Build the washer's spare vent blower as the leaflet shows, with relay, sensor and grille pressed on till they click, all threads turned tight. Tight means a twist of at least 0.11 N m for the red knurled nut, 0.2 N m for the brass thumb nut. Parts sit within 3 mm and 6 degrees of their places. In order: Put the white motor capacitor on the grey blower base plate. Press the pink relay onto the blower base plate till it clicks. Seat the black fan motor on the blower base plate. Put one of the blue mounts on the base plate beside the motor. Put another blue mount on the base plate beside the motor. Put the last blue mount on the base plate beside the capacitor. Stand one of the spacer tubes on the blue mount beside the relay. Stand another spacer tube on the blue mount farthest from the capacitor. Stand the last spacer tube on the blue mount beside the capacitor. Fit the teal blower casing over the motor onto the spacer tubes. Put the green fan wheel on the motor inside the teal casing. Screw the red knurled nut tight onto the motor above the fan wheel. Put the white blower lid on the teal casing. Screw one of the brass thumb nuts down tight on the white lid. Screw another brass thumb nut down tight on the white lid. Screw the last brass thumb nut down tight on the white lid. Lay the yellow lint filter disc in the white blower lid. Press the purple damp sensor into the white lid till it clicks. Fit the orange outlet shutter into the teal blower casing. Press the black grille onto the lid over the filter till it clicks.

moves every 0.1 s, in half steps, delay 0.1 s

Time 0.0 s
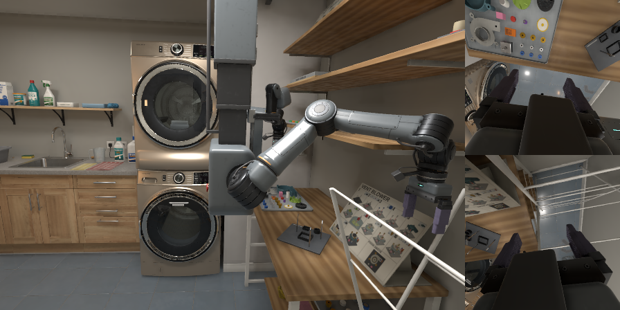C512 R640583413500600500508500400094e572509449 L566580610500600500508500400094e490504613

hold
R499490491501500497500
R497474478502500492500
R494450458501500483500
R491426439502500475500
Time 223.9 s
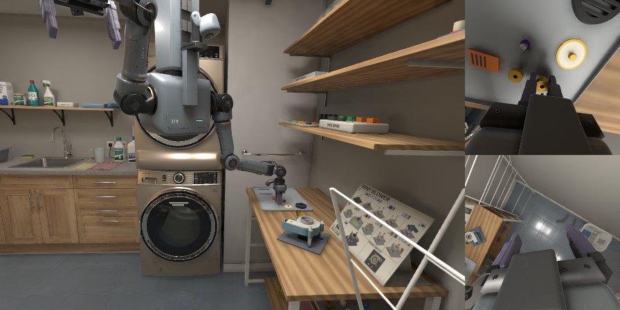C512 R430474369530590469429500430094e419423464 L576654625500600500520500402025e494580596

L508438440500482500500
L512448406500462500500
L514462386501442502500
L513468377500430500500
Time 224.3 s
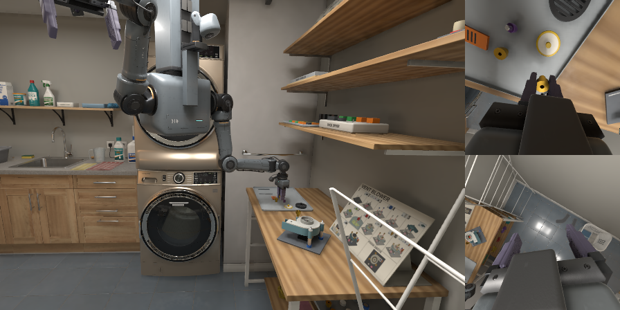C512 R430474369530590469429500430094e419423464 L578643609500600500540500408025e491581587

L515468378500424500500
L515470378498422501500
L515470378500422500500
L513470377500424500500
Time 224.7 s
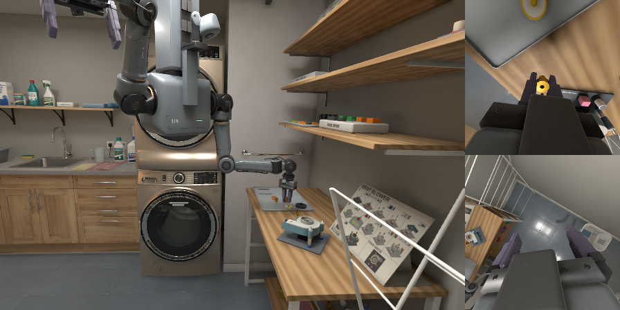C512 R430474369530590469429500430094e419423464 L581636582500600500583501445025e490582584

L514468376499422498500
L514468376499422498500
L515468378498422501500
L515470378498422501500
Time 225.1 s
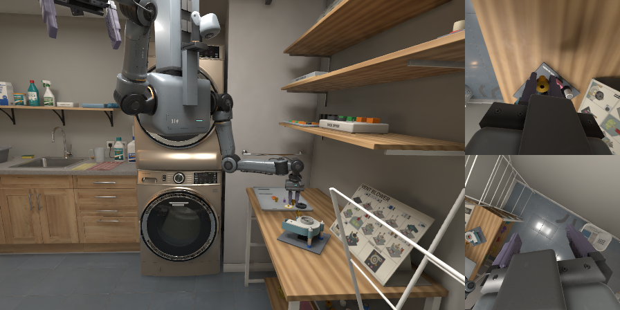C512 R430474369530590469429500430094e419423464 L583629555500600501600500500025e497580583

L516468375500424500500
L514468376500424500500
L515468378499422498500
L514470376499424498500
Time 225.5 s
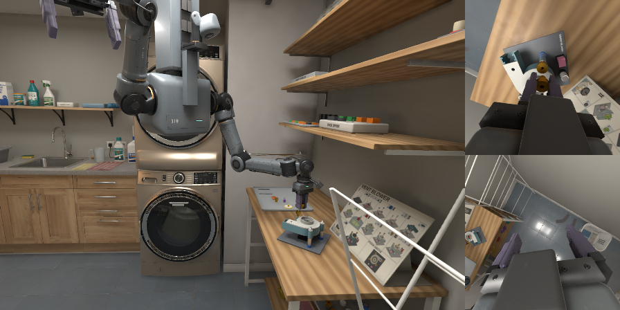C512 R430474369530590469429500430094e419423464 L586622528500600500583500556025e510576574

L514480379500428500500
L513512396498444501500e519462409
L511544419497462499500e501464411
L504556455499480498500e494472432
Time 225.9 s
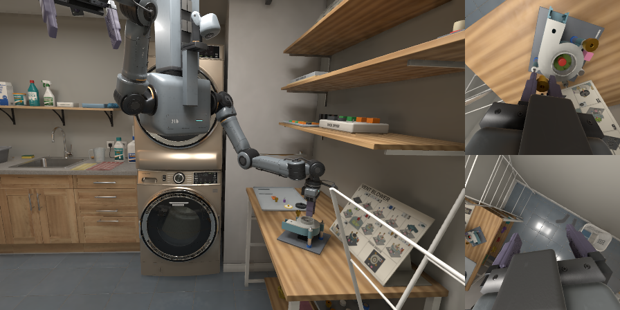C512 R430474369530590469429500430094e419423464 L589622503499600500548500588025e519567555

L500546481
L499528498
hold
hold
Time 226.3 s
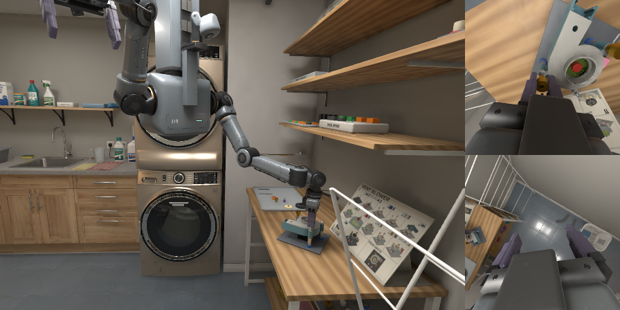C512 R430474369530590469429500430094e419423464 L589630499500600500543500590025e518563546

hold
hold
L501500502
hold
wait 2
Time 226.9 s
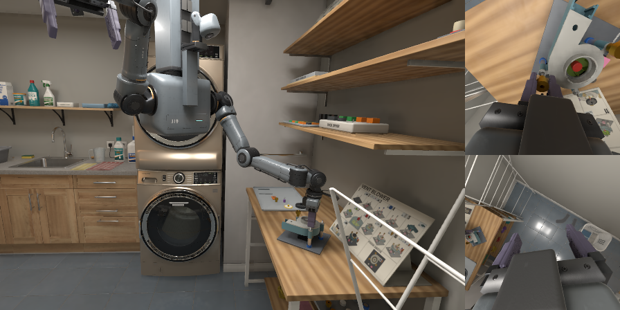C512 R430474369530590469429500430094e418423464 L590630499500600500543500590025e518563546

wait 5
L500502500
L498506501
L497508499
L498510501
L500510500
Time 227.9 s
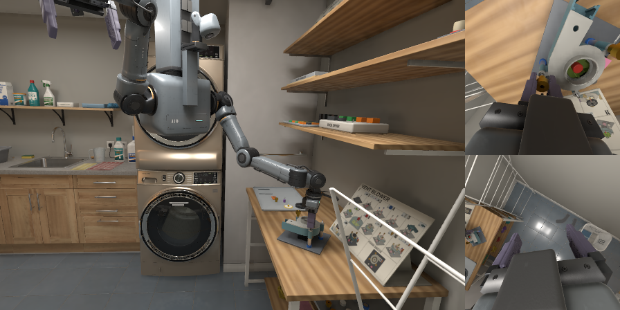C512 R430474369530590469429500430094e418423464 L589631499500600500543500590025e518563545

L500510500
L500508500
L500508500
L500508500
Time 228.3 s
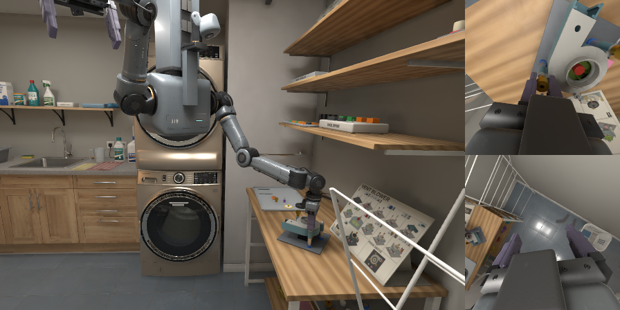C512 R430474369530590469429500430094e418423464 L589634499500600500543500590025e518563545

L500500500
hold
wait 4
L500500500500508500500
L500500500500548500500
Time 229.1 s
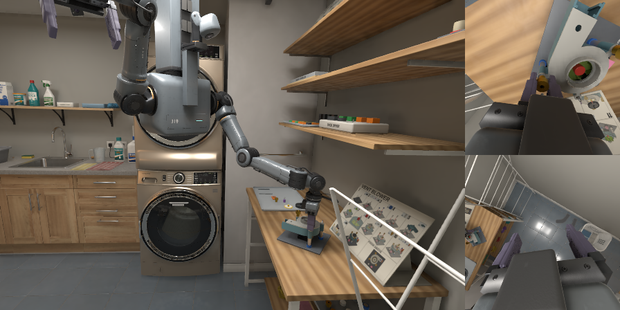C512 R430474369530590469429500430094e418423464 L589634499500600500544500590024e518563545

L500500500500592500500
L500502500500612500500
L500502500500616500500
L500502500500616500500
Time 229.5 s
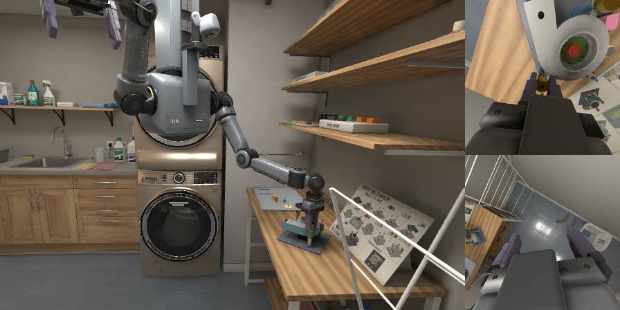C512 R430474369530590469429500430094e418423464 L589634499500600500590500543024e517566549

L500502500502616499500
L500502500502618499500
L500502500500618500500
L500502500500616500500
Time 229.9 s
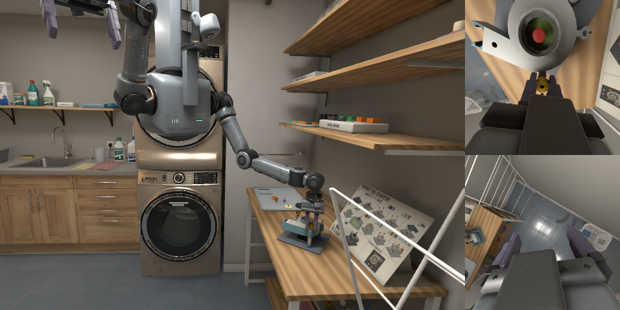C512 R430474369530590469429500430094e418423464 L589634499500600500590500457024e518567553

L500502500500616500500
L500502500500616500500e522492512
L500502500500616500500
L500502500500616500500
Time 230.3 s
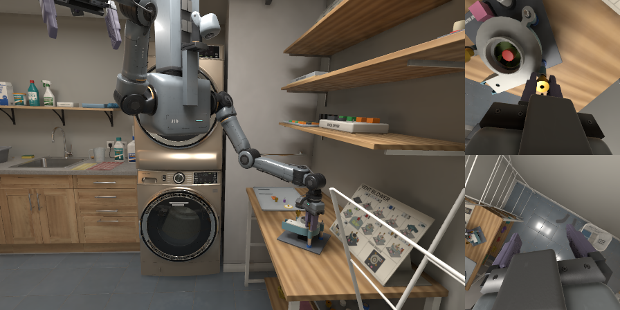C512 R430474369530590469429500430094e418423464 L589634499500600500514500401024e522566556

L500502500499616498500
L500502500499616498500
L500502500500616500500
L500502500500616500500
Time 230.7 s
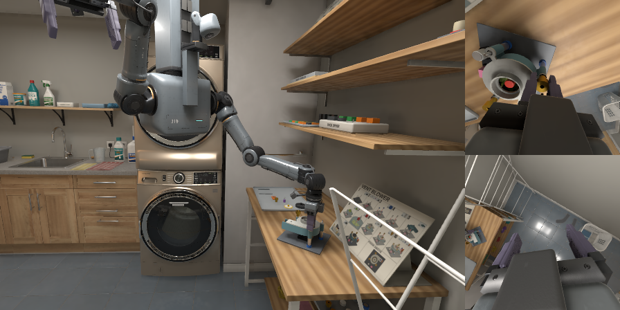C512 R430474369530590469429500430094e419423464 L589634499500600500441500419024e526564557

L500502500500616500500
L500502500500614500500
L500502500500614500500
L500502500500616500500
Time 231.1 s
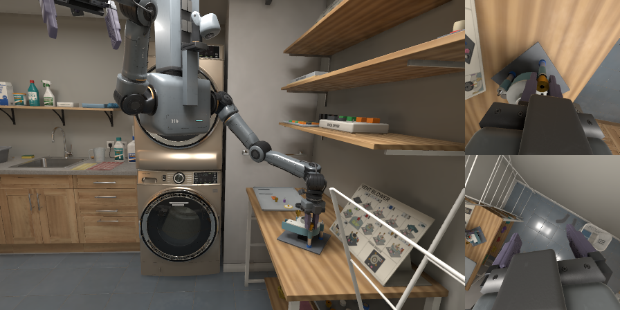C512 R430474369530590469429500430094e419423464 L589634499500600500400500493024e535558558

L500502500499616498500
L500502500499614498500
L500502500502614499500
L502502499502616499500
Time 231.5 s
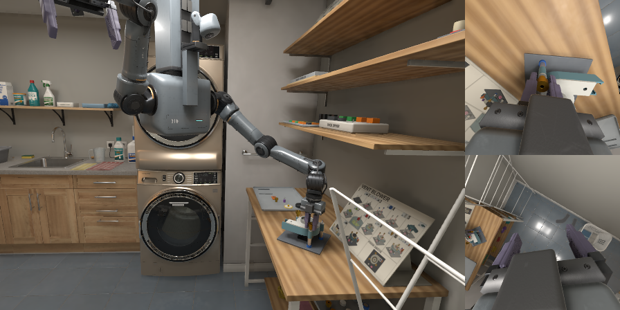C512 R430474369530590469429500430094e419423464 L589634499500600500431500572024e541551558

L502502499500616500500
L500502500500616500500
L500502500500616500500
L500502500500616500500
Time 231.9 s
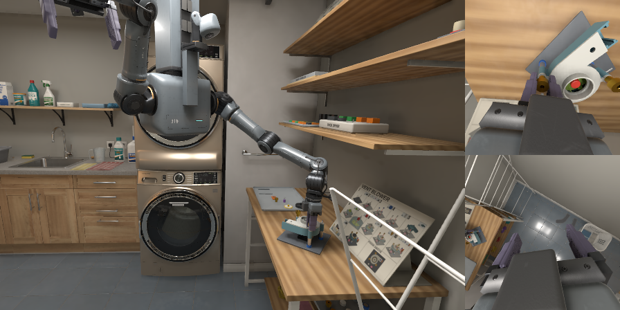C512 R430474369530590469429500430094e419423464 L589634499500600500512500599024e545546557

L502502499500616500500
L502502499500616500500
L500502500499614498500
L500502500499614498500
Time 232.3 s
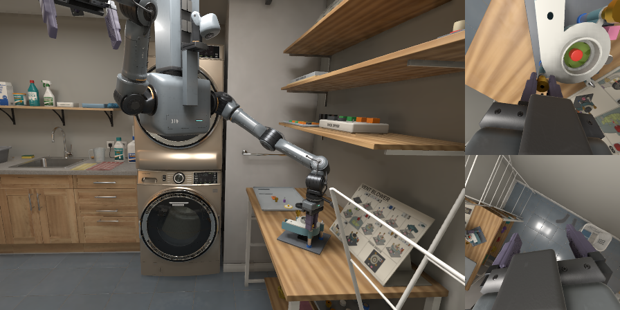C512 R430474369530590469429500430094e419423464 L589634499500600500584500554024e547541555

L500502500500616500500
L499502498500616500500
L500502500500608500500
L500502500500568500500
